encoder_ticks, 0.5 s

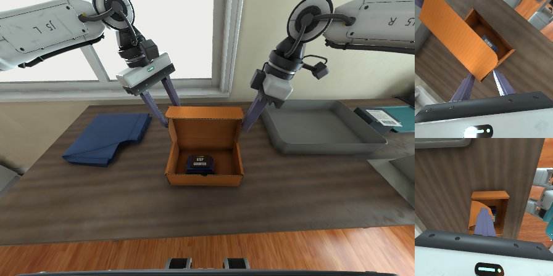R joints 118 38 -109 97 -60 75 -25, 467 -117 989, 0 24 -97, -98 19 5, 0. L joints 105 34 -90 87 -70 88 -75, 500 112 1000, 0 -24 -97, -78 61 -15, 56. Torso joints 308. Base. Head 0 47. Camera 150 0 1277, 68 0 -73, 0 -100 0
3396,2476,807,3152,1368,2903,1761,0,3239,2439,1025,3033,1253,3049,1196,56,308,0,0,2048,2047,2582

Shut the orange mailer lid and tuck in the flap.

3393,2504,797,3245,1338,2861,1819,0,3225,2482,1020,3138,1238,3014,1265,56,308,0,0,2048,2046,2581
